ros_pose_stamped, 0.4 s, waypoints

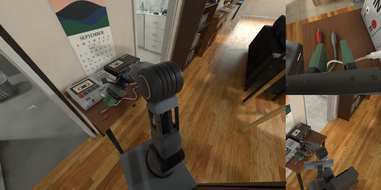R 415 150 47, -29 79 -54, 94 34 0, 30. Base. Camera 12 130 489, 61 -30 -73, -45 -89 0
pose: {position: {x: 0.4151, y: 0.1501, z: 0.0472}, orientation: {x: -0.502, y: -0.720, z: -0.276, w: 0.392}}
gripper: {position: 0.0303}
base: {forward: 0.0000, left: 0.0000, turn_left: 0.000}

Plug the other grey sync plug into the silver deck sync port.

pose: {position: {x: 0.4011, y: 0.1848, z: 0.0298}, orientation: {x: -0.513, y: -0.712, z: -0.282, w: 0.387}}
